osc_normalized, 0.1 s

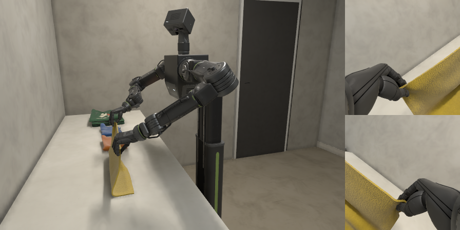R 446 -76 1000, 31 26 -92, 93 13 35, 0, tips 12 34 104, 19 43 106, 3 41 106, -11 38 102, -23 40 92. L 447 330 999, 30 -31 -90, -92 14 -35, 0, tips 11 -32 105, 18 -43 106, 4 -42 106, -10 -38 102, -23 -40 92. Base. Camera 490 1269 1372, -27 -93 -24, -96 28 -2

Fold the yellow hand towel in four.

[-0.013, 0.002, 0.073, 0.001, 0.022, -0.001, 1.00, 0.000, 0.000, 0.000, 0.000, 0.000, 0.000, 0.000, 0.000, 0.000, 0.000, 0.000, 0.000, 0.000, 0.000, 0.000, -0.013, 0.001, 0.069, -0.001, 0.023, 0.003, 1.00, 0.000, 0.000, 0.000, 0.000, 0.000, 0.000, 0.000, 0.000, 0.000, 0.000, 0.000, 0.000, 0.000, 0.000, 0.000, 0.000, 0.000, 0.000]
